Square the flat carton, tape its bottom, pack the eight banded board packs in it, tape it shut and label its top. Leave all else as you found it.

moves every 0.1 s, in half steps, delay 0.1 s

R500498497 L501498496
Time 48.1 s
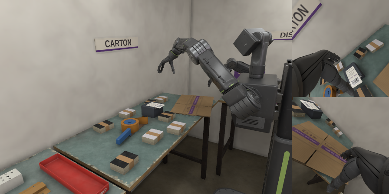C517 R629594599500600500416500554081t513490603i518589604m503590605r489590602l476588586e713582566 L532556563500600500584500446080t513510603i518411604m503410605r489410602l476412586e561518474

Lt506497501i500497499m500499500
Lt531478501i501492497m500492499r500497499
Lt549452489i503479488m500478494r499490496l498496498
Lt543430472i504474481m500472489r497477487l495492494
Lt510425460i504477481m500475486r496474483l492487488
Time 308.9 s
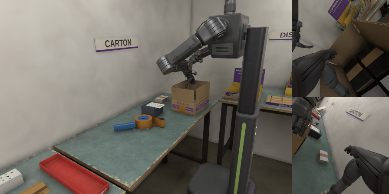C517 R576580660471596496411472464081t513469589i518610590m504611591r489611588l474605570e672515661 L580586602487599506439497421080t513528593i518393592m503393594r489393591l475398574e525534523

R374588432531464491500e352570504 L464388454504490496500l500499499
R374588429531464491500 L428428433508482494500
R374588429531464491500 L397464417511474491500
R374588429532464492500 L375488405514470488500
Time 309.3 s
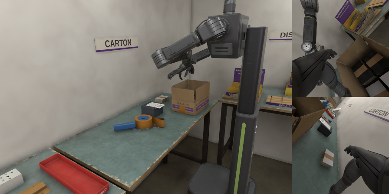C517 R555595650476597507420484443081t513469589i518610590m504611591r489611588l474605570e647526660 L573569595489599509444501417080t513529591i518393593m503392593r489392590l475397572e518526510

R376588430530464492500 L365498401514468488500
R389588437528466494500 L364502399514468488500
R406586445523472494500 L364502399514466488500
R436582463517480497500 L365502401515466490500
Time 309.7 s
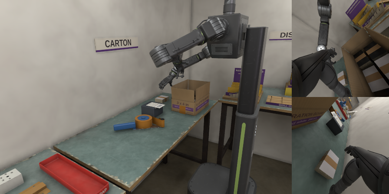C517 R535610639478596518432498426081t513469589i518610590m504611591r489611588l474605570e623536650 L551569579494599515460511409080t513529591i518393592m503392593r489392590l475397572e519518479

R466574478 L367500402515466490500
R490552490 L367502402515466490500r501500501
L365502403515466490500
L365502403515466490500
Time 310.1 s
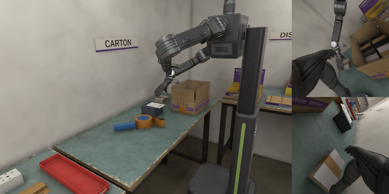C517 R529621636478595522437503422081t513469589i518610590m504611591r489611588l474605570e615541641 L529569563497597523478522405080t513529591i518393592m503392593r489391590l475397572e527506459

L364502402514466488500
L364500402515466490500
L370500408515468490500
L408498434511476494500
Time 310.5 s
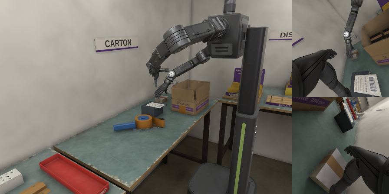C517 R529622636478595522437503422081t513469589i518610590m504611591r489611588l474605570e615541641 L507570547498595531498531405080t513529591i518393592m503392593r490392591l475397572e533501451

L451498464
hold
hold
R503498500
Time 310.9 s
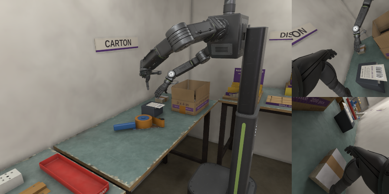C517 R529622636478595522437503422081t513469589i518610590m504611591r489611588l474605570e615541641 L498570540498594534507534406080t513529591i518393592m503392593r490392591l475397572e534500450

L504498501
hold
hold
hold
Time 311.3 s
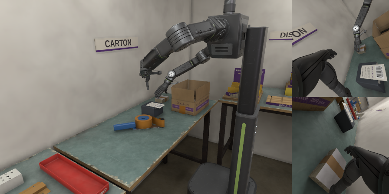C517 R529622636478595522437503422081t513469589i518610590m504611591r489611588l474605570e615541641 L498570541497594534507534406080t513529591i518393592m503392593r490392591l475397572e534500450

R503496500
hold
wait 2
R506516506t500502503i500498503m500497503r500496503l501498502
R509530508t500508507i500492507m500491507r500491507l502494507
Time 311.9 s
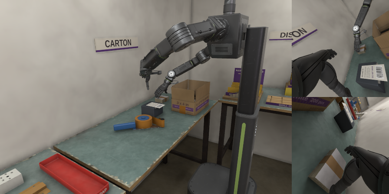C517 R529621636478595522437503422081t513469589i518610590m504611591r489611588l474605570e615541640 L498570541497594534507534406080t513529591i518393592m503392593r490392591l475397572e534500450

R509530505t500511509i500488509m500487509r500487509l502492509
Rt500510507i500486510m500487509r500487509l501492508
Ri500487508m500487508r500488508l501490509
Rt500504502i500498501m500488505r500488505l500489508
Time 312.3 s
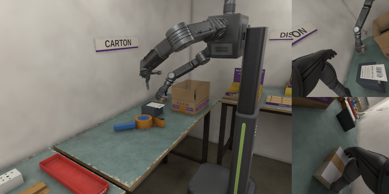C517 R529626637478595521437503422081t513479598i518600599m504598601r489597598l476596579e614543638 L498570541497594534507534406080t513529591i518393592m503392593r490392591l475397572e534500450

Rt500497498i500498500m500498500r500492503
Rt500500499i500491504r500499500
Rt499503501i500490505r501502499
Rt499506502i500488505m500497501r501500500l501498501
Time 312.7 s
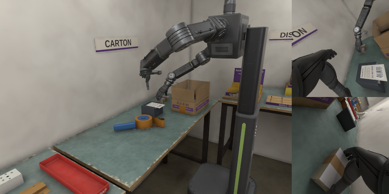C517 R529626637478595521437503422081t513478597i517595601m504594603r489591601l476587586e614543638 L498570541497594534507534406080t513529591i518393592m503392593r490392591l475397572e534500450

Rt500506503m500495502
Ri500487505
Rt500505502i500487505
Rt500506503
